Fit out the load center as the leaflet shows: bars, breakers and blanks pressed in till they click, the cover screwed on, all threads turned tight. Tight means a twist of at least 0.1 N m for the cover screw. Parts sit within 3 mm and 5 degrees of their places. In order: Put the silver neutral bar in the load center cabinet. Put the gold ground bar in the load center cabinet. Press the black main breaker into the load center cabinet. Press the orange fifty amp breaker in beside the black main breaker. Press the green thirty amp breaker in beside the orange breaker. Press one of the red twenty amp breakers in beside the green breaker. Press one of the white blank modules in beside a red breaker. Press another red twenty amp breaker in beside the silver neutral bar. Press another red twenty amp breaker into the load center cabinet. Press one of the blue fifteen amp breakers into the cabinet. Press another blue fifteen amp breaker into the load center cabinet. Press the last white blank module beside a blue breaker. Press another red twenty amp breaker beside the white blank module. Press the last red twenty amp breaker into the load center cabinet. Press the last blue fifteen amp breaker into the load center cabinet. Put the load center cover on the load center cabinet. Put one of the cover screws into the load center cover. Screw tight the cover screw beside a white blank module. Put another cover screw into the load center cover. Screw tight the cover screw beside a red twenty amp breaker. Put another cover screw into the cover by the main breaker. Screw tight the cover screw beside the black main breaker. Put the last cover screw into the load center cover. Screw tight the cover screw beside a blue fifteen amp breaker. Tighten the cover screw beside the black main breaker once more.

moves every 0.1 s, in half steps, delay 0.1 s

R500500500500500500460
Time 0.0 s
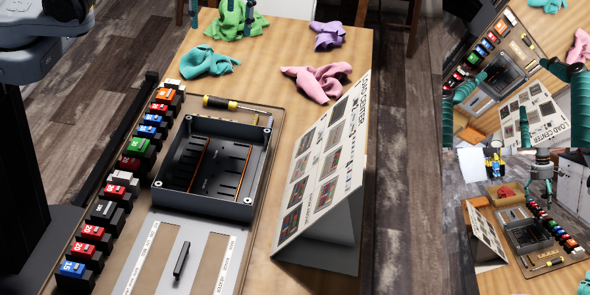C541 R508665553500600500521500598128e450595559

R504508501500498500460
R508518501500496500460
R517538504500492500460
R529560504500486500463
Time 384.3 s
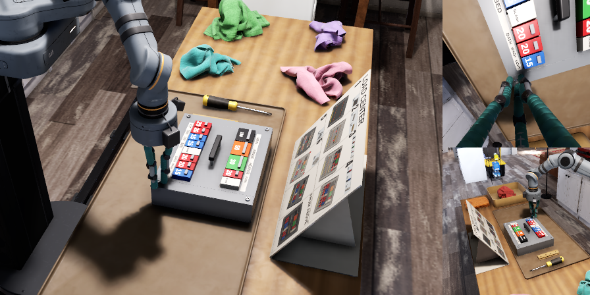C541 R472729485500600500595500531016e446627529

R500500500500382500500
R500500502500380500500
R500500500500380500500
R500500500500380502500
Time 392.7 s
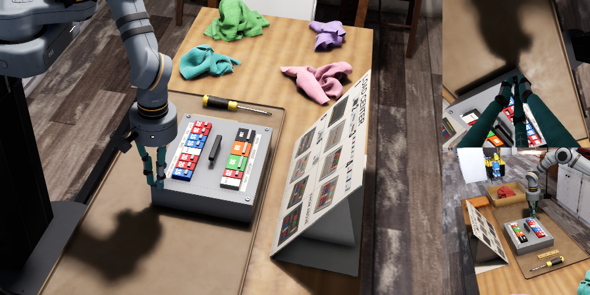C541 R472729485500600500400500494016e447620525

hold
R500500502500500500492
hold
hold
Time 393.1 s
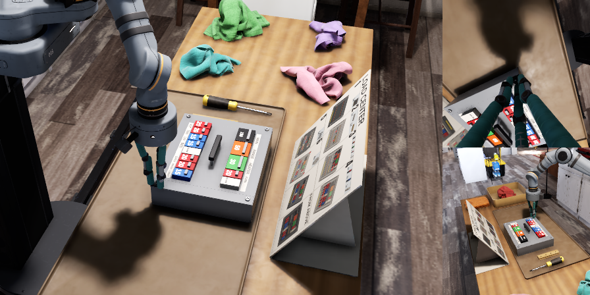C541 R472729485500600500400500494012e447620525

hold
hold
hold
R498500500500510502497
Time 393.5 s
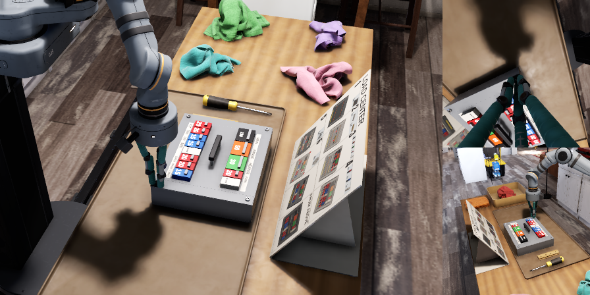C541 R473729485500600500400500494010e447620525

R498500500500550502497
R498500500500594500497
R498500500500616500497e497512507
R498500500500620500497
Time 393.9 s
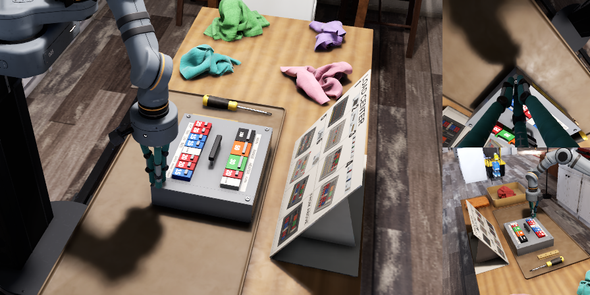C541 R473729485500600500408500540010e447621526

R498500500500620500497
R498500498500620500497
R498500498500620500500e497510507
R498500498500620500497
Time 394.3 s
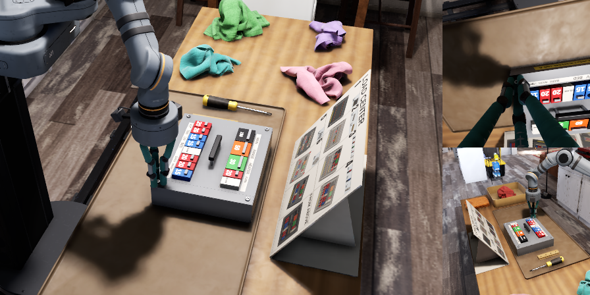C541 R473729485500600500485500599010e447623527

R498500500500620500497
R498500498500618500497e495512509
R496500499500620500497
R496500499500618500500
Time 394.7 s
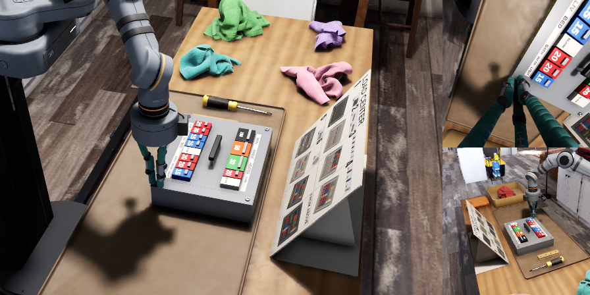C541 R473729485500600500559500580010e446625528

R498500500500620500500
R496500501500620500500
R496500501500618500500e495514509
R496500499500620500500
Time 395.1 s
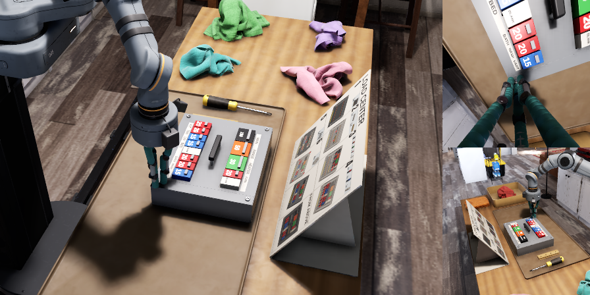C541 R473729485500600501600500504010e446627529

R496500499498620500500
R496498499500620500500
R496498501500618500500
R496498501500620500500
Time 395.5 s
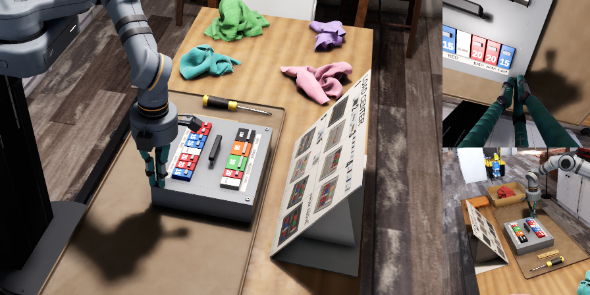C541 R473729485500600500557500418010e445630531

R496498499500620500500
R496498499500618502500
R496498499500620502500
R496498501500620500500
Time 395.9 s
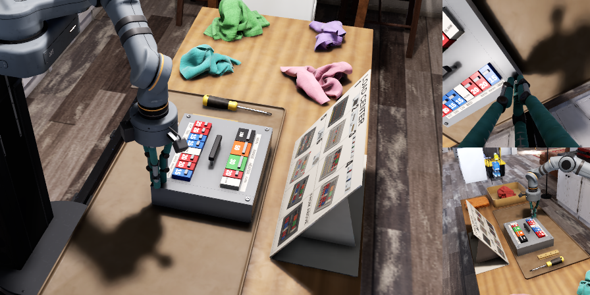C541 R473729485500600500471500404010e445631531

R496498501500620500500
R496498501500612500500
R496498499500570502500e495520507
R496500499500526502500
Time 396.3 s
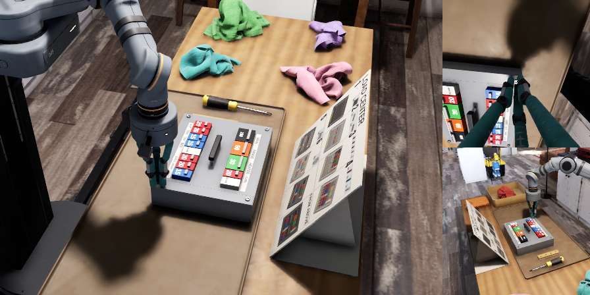C541 R473729485500600500415500447010e444632532

hold
hold
R498500500500500500500
hold
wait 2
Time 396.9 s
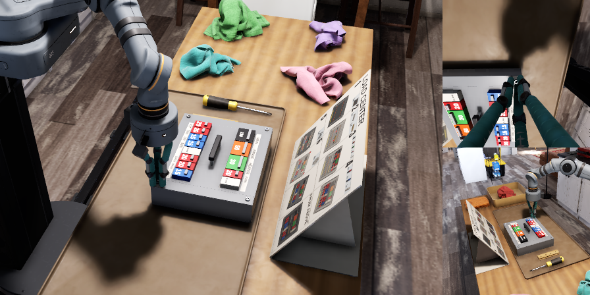C541 R473729485500600500412500452010e444635532

R500500500500500500500
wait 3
R500500500500490500510
R498500500500448500506
R498498500500404500500
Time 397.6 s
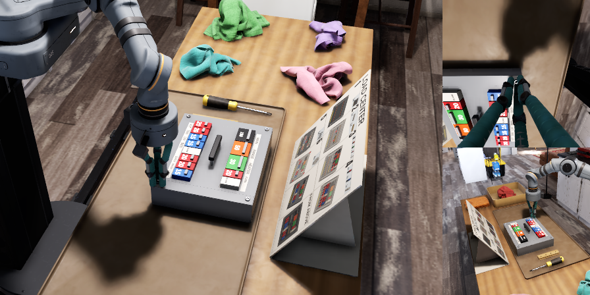C541 R473729485500600500414500449011e444635532

R498500500500384500500
R500500498500382500500
R500500500500380500500
R500500500500380500500e504492499
